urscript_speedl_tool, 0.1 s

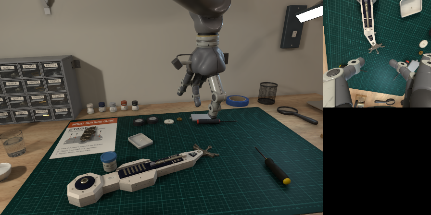R 121 232 582, 1 100 2, -30 -2 95, 68, tips 0 -47 173, 30 122 160, 0 45 176, -30 125 157. Camera 396, -1 37 93, 100 4 0

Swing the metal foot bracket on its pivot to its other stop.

halt
